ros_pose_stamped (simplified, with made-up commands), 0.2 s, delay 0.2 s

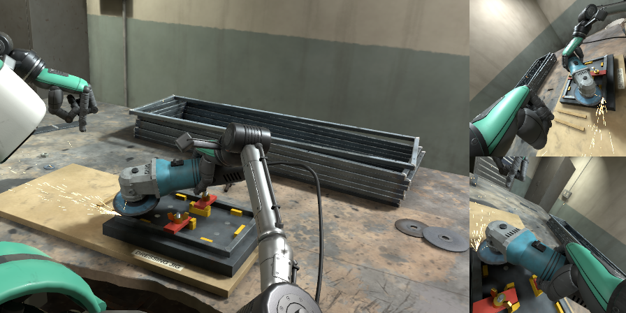R 660 31 116, 8 31 -95, 54 78 31, 20, tips 23 29 121, 20 71 124, 5 58 121, -12 64 120, -26 69 109. L 560 278 205, 19 -14 -97, -79 56 -24, 0, tips 21 -44 80, 18 -45 124, 6 -44 74, -10 -40 66, -23 -38 60. Base. Camera 6 -509 500, 77 53 -35, 59 -80 7
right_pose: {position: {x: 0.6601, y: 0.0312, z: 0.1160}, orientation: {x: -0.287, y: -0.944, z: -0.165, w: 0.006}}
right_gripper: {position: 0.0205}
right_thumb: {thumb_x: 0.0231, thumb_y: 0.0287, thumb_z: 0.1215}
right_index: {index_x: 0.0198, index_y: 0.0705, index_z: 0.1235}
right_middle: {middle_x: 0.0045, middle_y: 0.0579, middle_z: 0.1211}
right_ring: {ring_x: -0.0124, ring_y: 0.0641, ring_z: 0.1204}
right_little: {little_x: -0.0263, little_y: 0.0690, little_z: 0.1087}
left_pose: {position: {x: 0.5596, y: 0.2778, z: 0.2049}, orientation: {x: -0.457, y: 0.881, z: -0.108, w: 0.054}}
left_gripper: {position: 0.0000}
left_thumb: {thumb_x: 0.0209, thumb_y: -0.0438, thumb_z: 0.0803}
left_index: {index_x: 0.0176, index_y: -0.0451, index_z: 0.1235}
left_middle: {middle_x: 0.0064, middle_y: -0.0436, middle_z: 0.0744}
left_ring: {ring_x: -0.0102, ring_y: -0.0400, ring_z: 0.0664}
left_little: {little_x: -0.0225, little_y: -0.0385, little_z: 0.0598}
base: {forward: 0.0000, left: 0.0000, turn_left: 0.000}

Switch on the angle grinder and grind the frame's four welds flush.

right_pose: {position: {x: 0.6589, y: 0.0310, z: 0.1204}, orientation: {x: -0.286, y: -0.943, z: -0.168, w: 0.006}}
right_gripper: {position: 0.0059}
right_thumb: {thumb_x: 0.0221, thumb_y: 0.0627, thumb_z: 0.1075}
right_index: {index_x: 0.0204, index_y: 0.0501, index_z: 0.1177}
right_middle: {middle_x: 0.0042, middle_y: 0.0568, middle_z: 0.1208}
right_ring: {ring_x: -0.0124, ring_y: 0.0639, ring_z: 0.1204}
right_little: {little_x: -0.0259, little_y: 0.0677, little_z: 0.1087}
left_pose: {position: {x: 0.5586, y: 0.2777, z: 0.2057}, orientation: {x: -0.457, y: 0.881, z: -0.108, w: 0.054}}
left_thumb: {thumb_x: 0.0210, thumb_y: -0.0443, thumb_z: 0.0799}
left_index: {index_x: 0.0169, index_y: -0.0468, index_z: 0.1239}
left_middle: {middle_x: 0.0064, middle_y: -0.0437, middle_z: 0.0743}
left_ring: {ring_x: -0.0103, ring_y: -0.0395, ring_z: 0.0668}
